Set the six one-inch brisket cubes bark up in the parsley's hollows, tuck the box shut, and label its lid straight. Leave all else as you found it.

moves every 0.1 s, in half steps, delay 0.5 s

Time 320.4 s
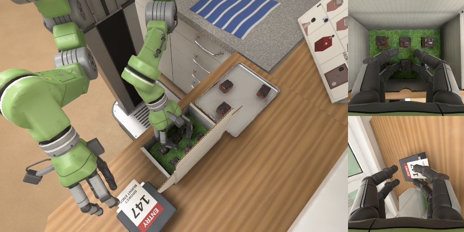C565 R455614255529579446463561570032t518476646i518524647m482524647r482476647e423614345 L496650299533587463424500435031t518523647i518477646m482482645r482519645e484617396

L501456504m500498501r500502501
L500426507498498501500m500497501r500502501
L504406512497494502500m500497501r500502501
L520410525487478509500r500502501
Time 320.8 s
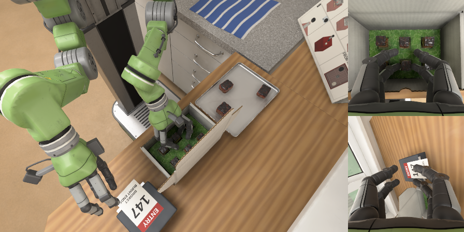C565 R455614255529579446463561570032t518476646i518524647m482524647r482476647e423614345 L496650299533587463424500435032t518524647i518476646m482481645r482520645e484617396

L543430541480460517500m500498501
L560448551474446523500r500501500
R505498507 L567458553471440525500
R519496523502494503500 L569464554469436526500
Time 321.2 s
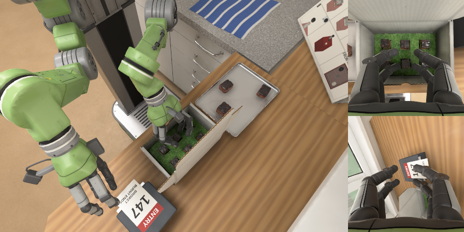C565 R455614255529579446463561570032t518476646i518524647m482524647r482476647e423614345 L496642299532587462425500434032t518524647i518476646m482479646r482522646e484613395

R537492542506490505500 L567468553471436528500
R557488560510484508500 L565468555469436529500
R569486574513482508500 L565468555469436526500
R573486581514480510500 L563468556469436526500
